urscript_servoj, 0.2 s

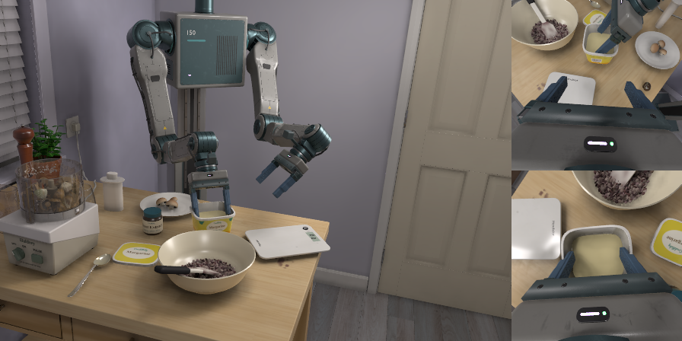R joints 18 -5 95 -8 -83 5, 659 -217 93, 49 -6 -87, -10 -99 1, 85. L joints 39 -13 65 38 -98 101, 679 -42 159, -6 -74 -67, -100 8 0, 110. Torso joints 937. Camera 1822 -744 691, -82 47 -34, 48 88 5
servoj([0.3077, -0.0866, 1.6650, -0.1419, -1.4526, 0.0829]) # right
rq_move(58) # right
servoj([0.6726, -0.2233, 1.1259, 0.6651, -1.7143, 1.7552]) # left
rq_move(0) # left
set_torso([0.937])

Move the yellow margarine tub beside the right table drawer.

servoj([0.2992, -0.1199, 1.6113, -0.1625, -1.3871, 0.0786]) # right
rq_move(45) # right
servoj([0.6716, -0.2238, 1.1277, 0.6647, -1.7147, 1.7555]) # left
